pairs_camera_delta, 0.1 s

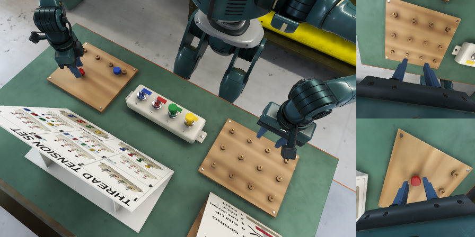R -348 -173 808, -3 43 90, -10 -90 43, 37. L 245 54 622, -3 43 90, -85 -48 20, 42. Base. Camera 706, 3 -44 -90

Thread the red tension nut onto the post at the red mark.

R: position x=+0 y=+5 z=+11 rotation rx=+0.0 ry=-0.1 rz=+0.0 | base forward=+0 left=+0 turn_left=+0.0
